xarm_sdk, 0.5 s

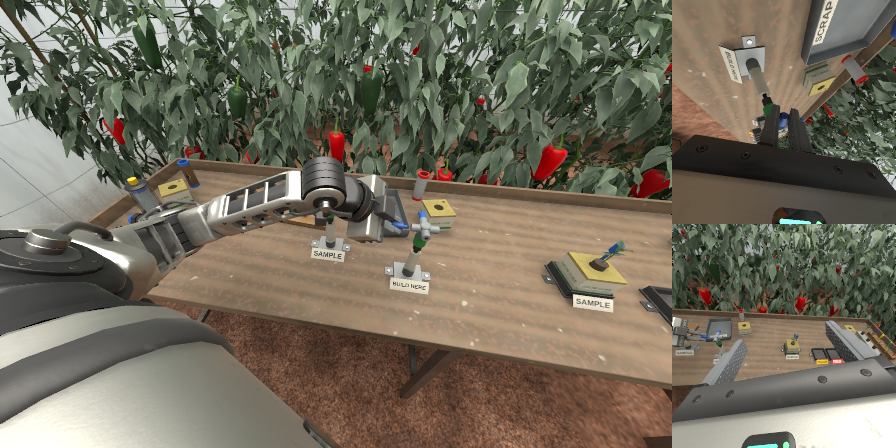R 295 -289 491, 93 24 -29, 33 -88 35, 110. L 458 121 164, 61 -40 -68, 79 33 51, 13. Base. Head 32 44. Camera 109 44 489, 61 39 -69, 54 -84 0
right.set_servo_cartesian([295.4, -288.7, 491.2, 130.0, -63.1, 67.6])
right.set_gripper_position(850)
left.set_servo_cartesian([457.6, 121.4, 163.9, 143.3, 31.3, 91.3])
left.set_gripper_position(102)
base.move(0.0, 0.0, 0.0)
head.move(32.4, 43.8)

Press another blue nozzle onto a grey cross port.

left.set_servo_cartesian([466.0, 103.1, 163.5, 143.1, 31.3, 91.2])
left.set_gripper_position(4)
base.move(-0.1, 0.0, 0.0)
